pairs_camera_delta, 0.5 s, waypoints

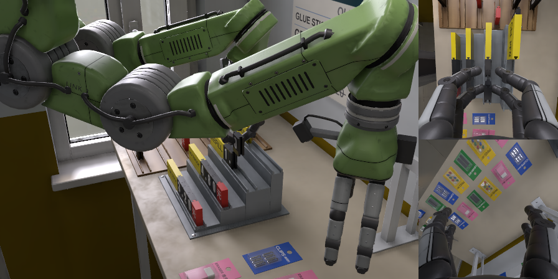R 193 110 598, 2 89 46, 39 -43 81, 126, tips 18 -74 147, 18 74 147, -18 74 147, -18 -74 147. L 53 -15 951, -7 72 69, 94 -18 30, 23, tips 19 19 147, 18 -19 146, -18 -12 145, -18 12 145. Base. Camera 1429, -2 -89 -46

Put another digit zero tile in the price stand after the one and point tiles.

R: position x=+0 y=+0 z=+0 rotation rx=+0.0 ry=+0.0 rz=+0.0 middle middle_x=+0 middle_y=+0 middle_z=+0 | L: position x=-2 y=+5 z=+10 rotation rx=-1.4 ry=-0.5 rz=-0.2 grip=-1 thumb thumb_x=+0 thumb_y=+0 thumb_z=+0 index index_x=+0 index_y=+0 index_z=+0 middle middle_x=+0 middle_y=+16 middle_z=-8 ring ring_x=+0 ring_y=-16 ring_z=-8 | base forward=+0 left=+0 turn_left=+0.0
